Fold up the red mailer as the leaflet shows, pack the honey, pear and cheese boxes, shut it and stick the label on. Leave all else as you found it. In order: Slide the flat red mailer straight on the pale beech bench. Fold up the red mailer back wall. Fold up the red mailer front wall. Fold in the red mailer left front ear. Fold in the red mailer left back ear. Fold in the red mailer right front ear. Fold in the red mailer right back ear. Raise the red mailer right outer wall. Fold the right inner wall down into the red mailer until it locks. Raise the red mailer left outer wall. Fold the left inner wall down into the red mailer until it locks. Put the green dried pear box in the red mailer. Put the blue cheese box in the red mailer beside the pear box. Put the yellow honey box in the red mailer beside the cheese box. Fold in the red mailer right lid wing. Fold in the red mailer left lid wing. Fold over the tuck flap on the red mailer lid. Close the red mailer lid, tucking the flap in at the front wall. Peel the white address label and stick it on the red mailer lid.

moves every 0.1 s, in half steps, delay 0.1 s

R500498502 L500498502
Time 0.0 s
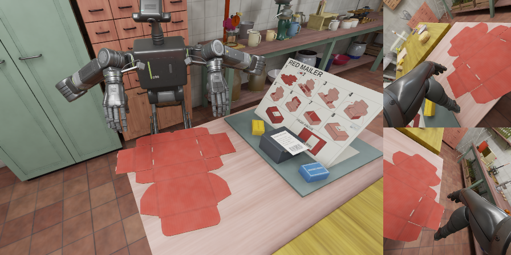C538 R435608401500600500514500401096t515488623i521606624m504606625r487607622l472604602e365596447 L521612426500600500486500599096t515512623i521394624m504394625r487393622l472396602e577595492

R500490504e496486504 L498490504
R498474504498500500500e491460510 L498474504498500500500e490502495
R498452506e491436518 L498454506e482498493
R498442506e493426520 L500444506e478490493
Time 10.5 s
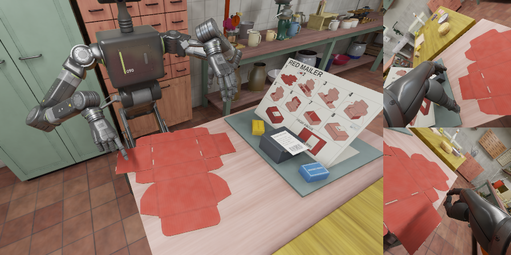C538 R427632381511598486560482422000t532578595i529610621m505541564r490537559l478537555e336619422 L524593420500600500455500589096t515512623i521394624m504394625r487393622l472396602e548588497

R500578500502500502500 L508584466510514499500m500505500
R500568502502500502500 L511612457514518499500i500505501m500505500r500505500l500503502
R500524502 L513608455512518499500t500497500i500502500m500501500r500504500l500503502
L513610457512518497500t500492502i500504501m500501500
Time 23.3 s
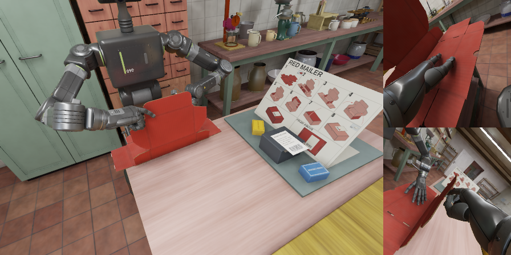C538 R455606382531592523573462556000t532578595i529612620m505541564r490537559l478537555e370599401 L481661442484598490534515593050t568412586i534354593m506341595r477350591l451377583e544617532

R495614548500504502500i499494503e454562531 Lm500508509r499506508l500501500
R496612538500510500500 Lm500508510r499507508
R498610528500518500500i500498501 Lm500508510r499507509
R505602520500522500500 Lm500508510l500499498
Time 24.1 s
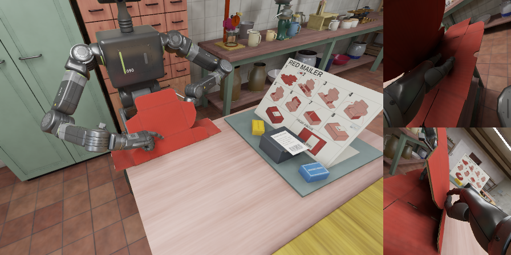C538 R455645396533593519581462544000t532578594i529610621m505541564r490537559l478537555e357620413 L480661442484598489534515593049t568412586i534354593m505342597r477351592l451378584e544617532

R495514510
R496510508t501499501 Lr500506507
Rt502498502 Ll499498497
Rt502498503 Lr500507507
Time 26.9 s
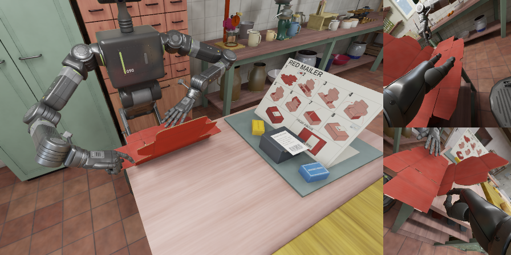C538 R427641367513599506591486539000t533578594i529610621m505541564r490537559l478537555e349607408 L479651454477597491557521579048t568412586i534354593m506344600r477352593l451376582e550603540

R478488541 L494498530
R495496512 L498500508500502502500
L500500498
hold
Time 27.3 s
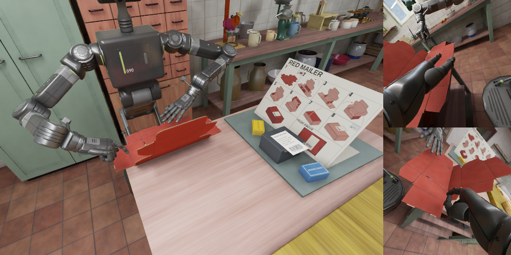C538 R420639377509600503593490537000t533578594i529610621m505541564r490537559l478537555e338605412 L477651461473596493563523575048t568412586i534354593m506344599r477352593l451376582e550600544

hold
hold
B496500500
B484501500
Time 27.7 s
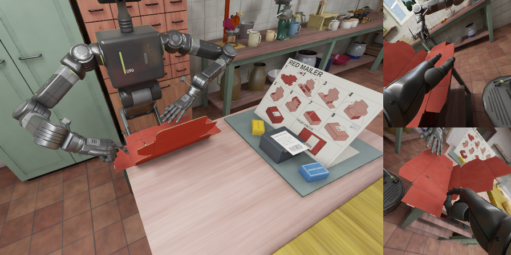C538 R421639376509600504593490537000t533578594i529610621m505541564r490537559l478537555e338606412 L478651461473596493563523574048t568412586i534354593m506344599r477352593l451376582e550600544

B468502500
B456503500
B451503500
B456502500
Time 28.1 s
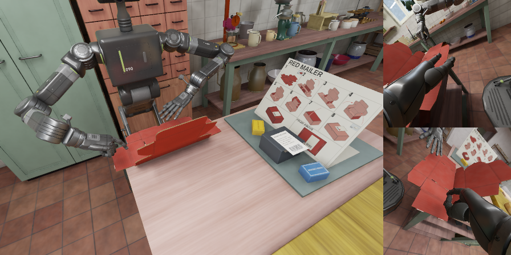C538 R416639386509600504593490537000t533578594i529610621m505541564r490537559l478537555e333605423 L473651471473596493563523574048t568412586i534354593m506344599r477352593l451376582e546599555

B468502501
B485501501
hold
hold
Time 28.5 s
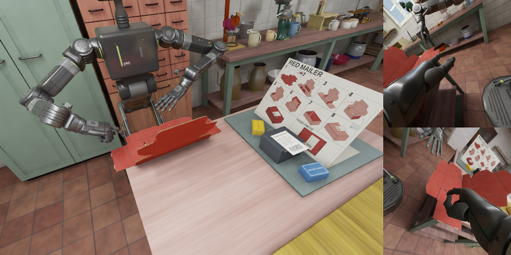C538 R410638401509600503592490537000t533578594i529610621m505541564r490537559l478537555e328606435 L467650486474596492563523574048t568412586i534354593m506344599r477352593l451376582e540600568

hold
hold
hold
hold
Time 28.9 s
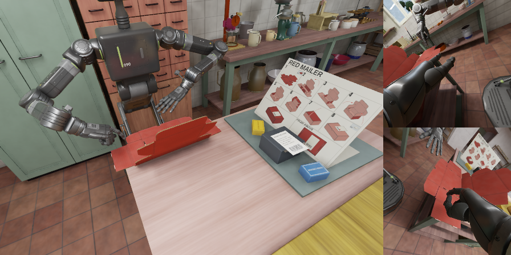C538 R411639399509600504592490537000t533578594i529610621m505541564r490537559l478537555e328606435 L468651483473596493563523575048t568412586i534354593m506344599r477352593l451376582e540600567

hold
hold
hold
Rt500495507i499499501m500499503
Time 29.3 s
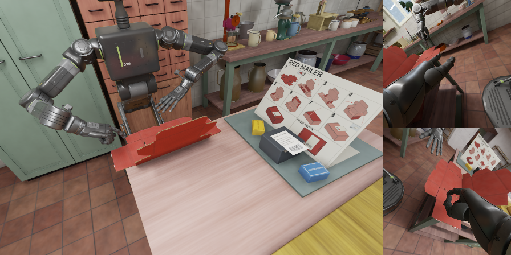C538 R411639400509600504592490537000t533578594i529610621m505541564r490537559l478537555e328606435 L468651484473596493563523575048t568412586i534354593m506344599r477352593l451376582e540600568

Rt498475522i496498502m500499520r500497512l500499502
Rt490439532i494496503m500522551r499507542l502496522
Rt487427523i493495503m499554556r497543561l498516548
Rt486438508i496497501m499564538r498571548l493555548
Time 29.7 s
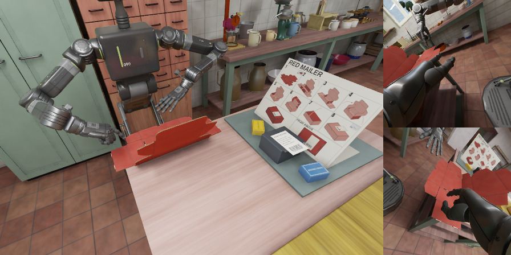C538 R411639400509600504592490537005t531554617i525609623m505540588r489534574l479534560e328606435 L468651484473596493563523575048t568412586i534354593m506344599r477352593l451376582e540600567

Rt490461496m499546511r498561520l491564526
Rm499521500l496550500
Rr500510498l500520494
Rl502507497
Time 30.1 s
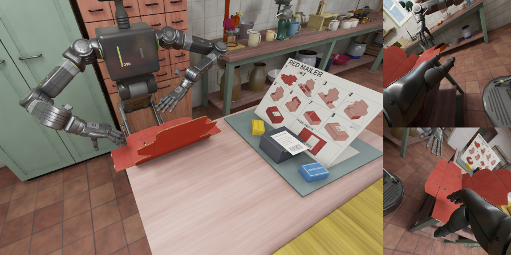C538 R411639400509600504592490537096t516490624i521602625m504603626r487603622l471595607e328606435 L468651484473596493563523575048t568412586i534354593m506344599r477352593l451376582e540600567

R518498503l500504498 L498502502502506502500
R558500507498500504500r500501500 L496506504504516506500
R594502509498500506500 L494514502503524510500
R607506512498500508500l500501499 L496524500503528514500
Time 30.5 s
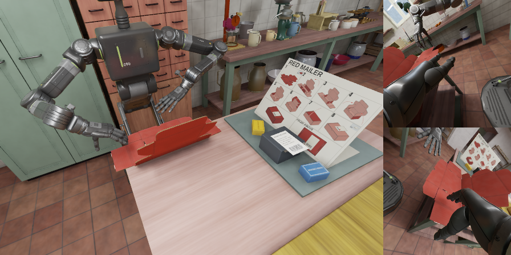C538 R415639400508600503593491537096t515488623i521602626m504606626r488606622l472603603e332606434 L467652484472596495566523572048t568412586i534354593m506344599r477352593l451376582e540600566

R603508514498500508500 L496540500503526514500
R597510516496500508500 L496558500499518512500
R595512516496500506500 L496572498497510510500
R593516517498498504500 L498580498495504510500
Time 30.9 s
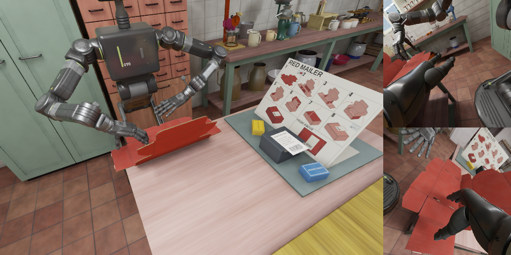C538 R436641402502600502593497537096t515488623i521602626m504606626r488607622l472601604e349608429 L466659484463593502575529560048t568412586i534354593m506344599r477352593l451376582e538607562

R589522523498498504500 L509566480494502508500
R580534533498500502500 L527540449
R558540531e540514506 L532512438
R527538520 L518502459
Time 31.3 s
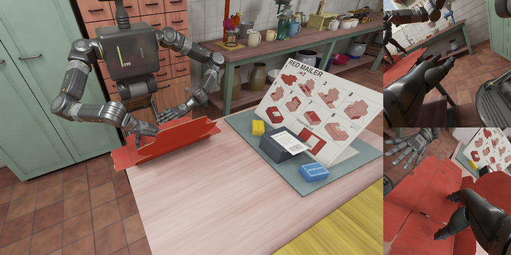C538 R455646407499600500593501538096t515488623i521602626m504606626r488607622l472601604e366610428 L468672479457590500574535557048t568412586i534354593m506344599r477352593l451376582e534616559

R502526504 L505498488
R490530501m500504500
R488532501
Rm500503501
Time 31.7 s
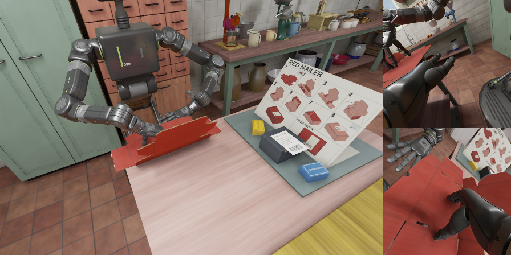C538 R458649409503600500593498537096t515488623i521602625m504605624r488607622l472601604e367612429 L470673474458591500574535557048t568412586i534354593m506344599r477352593l451376582e534617556

R492530502i500505498m500504501
Ri500506498
hold
hold
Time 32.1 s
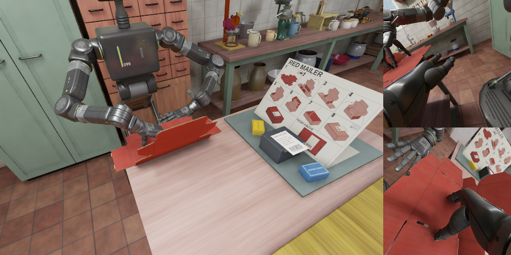C538 R458649409503600500593497537096t515488623i521603625m504605624r488607622l472601604e367612429 L471673475458591500574535557048t568412586i534354593m506344599r477352593l451376582e534617556

Ri500501500m500505502
Rt501500500i500499501 L500500496
Rm501505502 L500500494
Rm501505501
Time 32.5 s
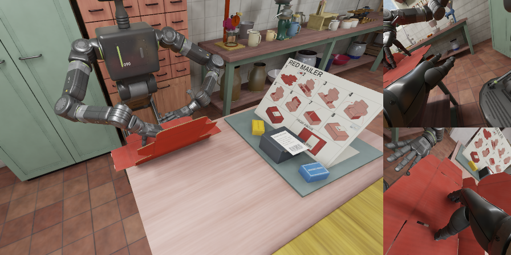C538 R458649409503600500593497537096t515488623i521607624m504605625r488607622l472601604e366612429 L470673475458591500574534557048t568412586i534354593m506344599r477352593l451376582e534617556

Rt501499499m501506501
Rt501500499m500506501
Rt501501500
Rt502503501
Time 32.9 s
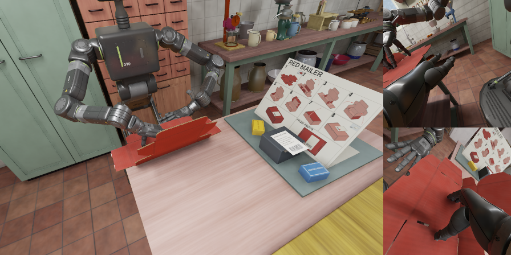C538 R458649409504600500593497537096t515488622i521605625m504606626r488607622l472602604e366612429 L470673474458591500574534557048t568412586i534354593m506344599r477352593l451376582e533617555

Rt502504501m500506500 L502484500502500498500
R494534502 L500458502e516470501
R494536504t502503501 L500436502504498496500
R496536504 L502430498504496494500
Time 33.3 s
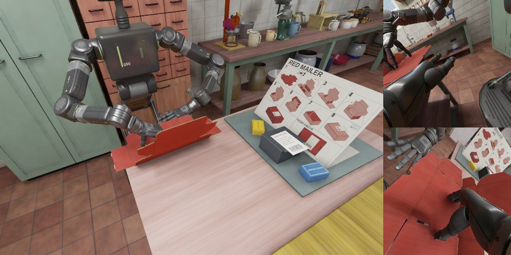C538 R458649409503600500593497537096t515489622i521605625m505607626r488607622l472602604e366612429 L470669475459591501575533558048t568412586i534354593m506344599r477352593l451376582e535615556

Rm499505500 L505430488502496492500
L507432476501494490500
L516440463501490490500l500499499
L531454452503488488500l500499498
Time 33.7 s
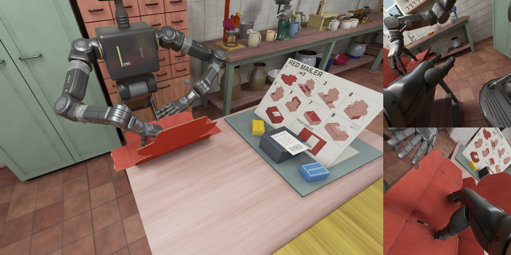C538 R458649409503600499593497537096t515489623i521605625m504606625r488607622l472602604e366612429 L471656473463593502574528561048t568412586i534354593m506344599r477352593l451377583e538608555

L537464444503486486500
L538470438503482482500l497498495
L534478438503480478500l496497495
L527488441502480472500l495497494
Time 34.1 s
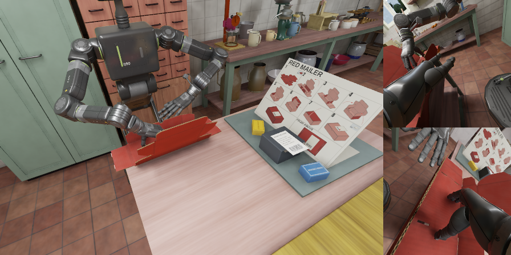C538 R458649409503600499593497537096t515489623i521605625m504607625r488607622l472602604e366612429 L477648464472596501571519568048t568412586i534354593m506344599r477352593l455379586e540605548

L523500449502482470500l494497493
L521512457501486476500l494497492
L518516469501492484500l493498493
Rm499504500 L509514484502496492500l496499496
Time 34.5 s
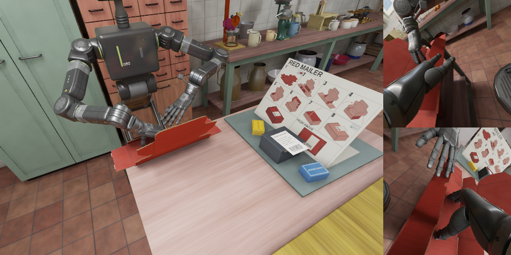C538 R458649409504600499593497537096t515490623i521605625m504607625r488607622l472602603e366612429 L481647454490600500566506575048t568412586i534354593m506344599r479352593l452376582e540603539

Ll500500499
Rt502503501 Lr495500500l501500500
Rm500502501
Lr494500500
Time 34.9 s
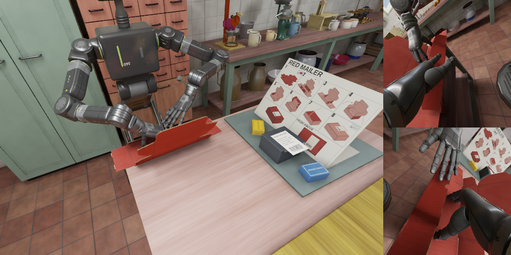C538 R458649409503600499593498537096t515489623i521605625m504608624r488607622l472602603e367612429 L482648453494600499565504576048t568412586i534354593m506344599r481352593l450377583e539603538

Rm500501502 L500500508502500506500r494501500l500498498
L492490526501504514500r493501500
L485486545499508520500e511488547
Rt502503500m499500501 L482490563501510518500r495500500
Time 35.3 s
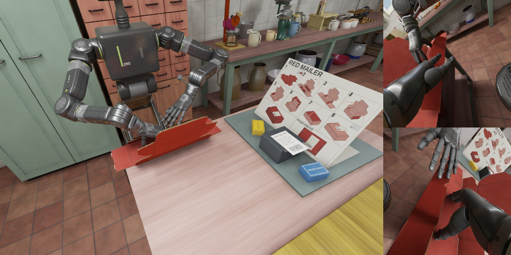C538 R458649409503600499593498537096t515489623i521605625m504608625r488607622l472603603e367612429 L481647455490599499566508575048t568412586i534354593m506344599r477352593l450377583e540603540

L490480568503502512500
L498456564506492504500r498500500
Rm499499502 L509446547506482498500r501500500
L516456527506476496500r503499499
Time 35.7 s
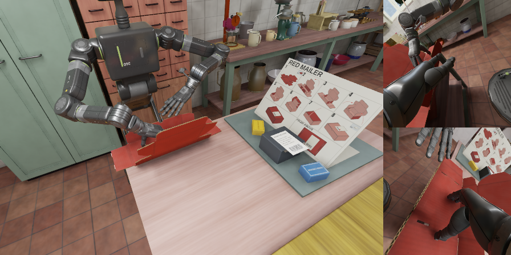C538 R458649409503600499593498537096t515489622i521605625m504609625r488607622l472603603e367612429 L479641468481598499566513574048t568412586i534354593m506344599r473353594l450376582e542598552

Rm500498502 L523472509506474498500r504499500
L528482498506474500500
Rm500497502 L535488492506474498500
L537488486506474498500
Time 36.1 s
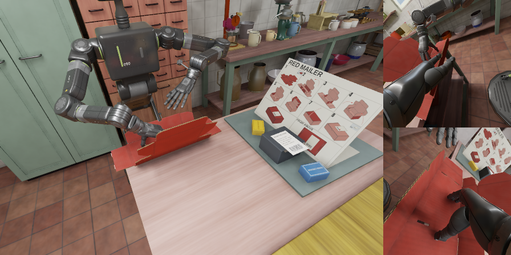C538 R458649409503600499593498537096t515489622i521605625m504609625r488607622l472603603e367612429 L483634472483599500552509585048t568412586i534354593m506344599r477352593l450376582e544593558

Rm499496502 L543490478506474498500
L548492469506472498500
L552494459506472498500
Rm500496502 L557494449504472498500
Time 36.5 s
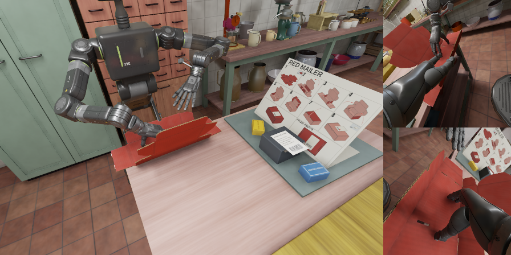C538 R458649409503600499593497538096t515488622i521605625m504608625r488607622l472603603e367612429 L491632468484599501535505593048t568412586i534354593m506344599r477353595l450376582e544591559

Rm500495502 L562496437504474496500
L566498426504474496500
L556500433504478498500e499504452
L532500462
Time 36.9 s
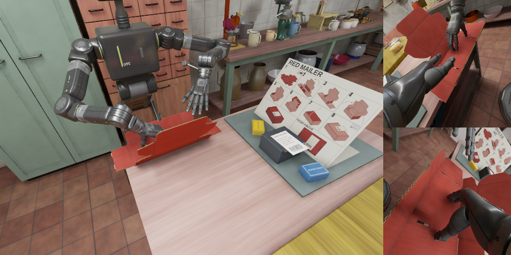C538 R458649409503600499593497538096t515488622i521605625m504608625r488607622l472603603e367612429 L503631457486599501517501599048t568412586i534354593m506344599r477353595l450376582e544593552

Rm499494503
Rm499494503
Rt501504501
hold
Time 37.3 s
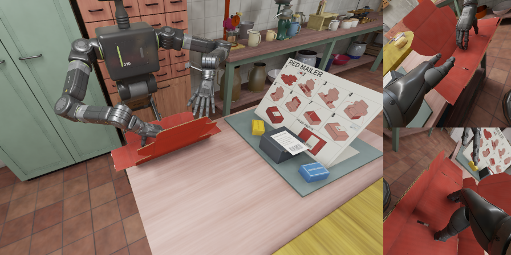C538 R458649409503600499593497538096t516488622i521605625m504608625r488607622l472603603e367612429 L507631452486599501512500599048t568412586i534354593m506344599r477353595l450376582e544592548

hold
Rm500493503
hold
Rm500493502
L500502498
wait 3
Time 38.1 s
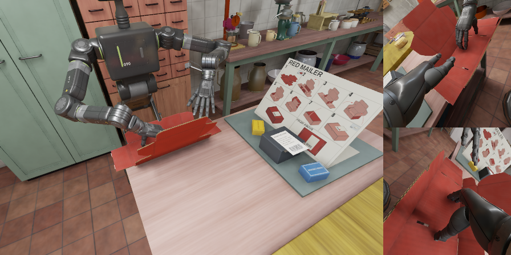C538 R458649409503600499593497538096t515487622i521605625m504607625r488607622l472603603e367612429 L507631452486599501512501599048t568412586i534354593m506344599r477353595l450376582e544592549

hold
L500500496
hold
Rt501505501m500493503
Rm500492503
hold
hold
hold
Rt500504501
hold
hold
hold
Rm499492502
hold
hold
hold
hold
Rm500492503
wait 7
Rm501491503
hold
hold
Rm500491502
Rm500491502
hold
hold
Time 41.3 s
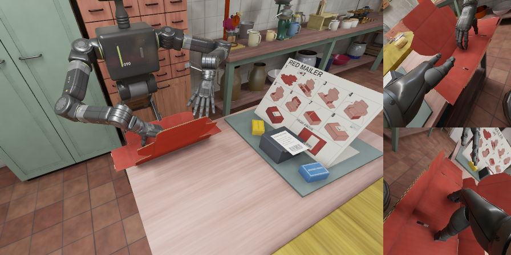C538 R458649409504600500593497537096t515487622i521605625m504607625r488607622l472603603e367612429 L507631452486599501512501599048t568412586i534354593m506344599r477353595l450376582e544592549

hold
hold
hold
hold
hold
Rm500491503
hold
hold
hold
hold
hold
hold
hold
hold
Rm500490503
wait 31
Lt504508505i498504505m500501500
Lt504536523i494515517m499509509r501502503l501501502
Lt483568536i491524522m498529521r505516515l506504507
Lt453583531i490530521m498541520r508522519l511508512
Lt449565515m499534513r508533521l514514515
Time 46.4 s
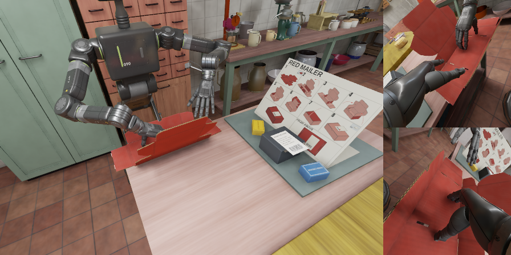C538 R458649409504600500593497537096t515487622i521605625m504607625r488607622l472603603e367612429 L507631452486599501512501599076t565460617i526375614m504364618r480362605l454379586e544592549

Lt464537501i496514506r505524512l513513512
Lt485517497i499505502m500508501r503517507l510508507
Lt492506498
Lt495502499l504503502
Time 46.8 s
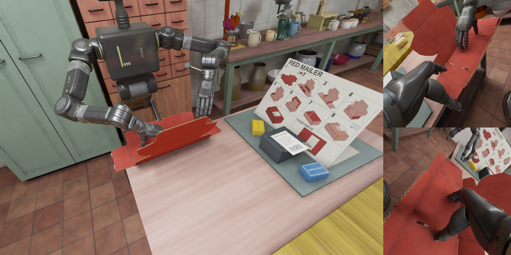C538 R458649409504600500593497537096t515487622i521605625m504607625r488607622l472603603e367612429 L507631452486599501512501599096t520511624i521396625m504391625r487392621l469392600e544592549

Ll502503502
hold
L500506498500496504500
R492532502 L498518498493488512500
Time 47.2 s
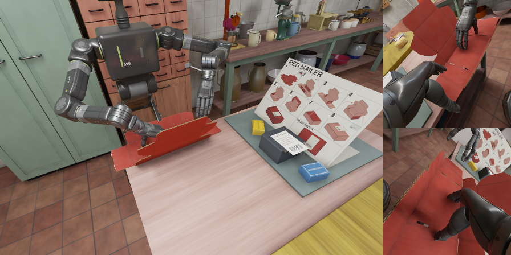C538 R458649409504600500593497537096t515487622i521605625m504607625r488607622l472603603e367612429 L507631452486599501512501599096t515512623i521395624m504393625r488393622l472395602e544592549

R492530502 L496530500487482519500
Rm501490502 L494534500485478523500
L490532499485476525500
L486528499485478525500
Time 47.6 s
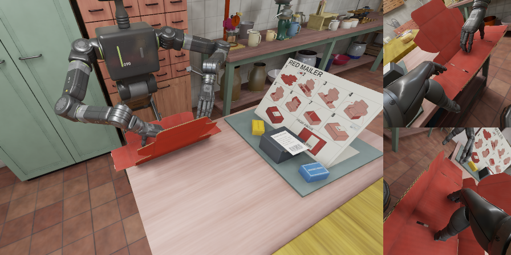C538 R458649409504600500593497537096t515487622i521605625m504606625r488607622l472603603e367612429 L506637452473596490498510600096t515512623i521395624m504393625r488393622l472395602e543595554

L480526499485478523500
Rt501505501 L478522497485478523500
L475520487485478523500
L472518466483482519500
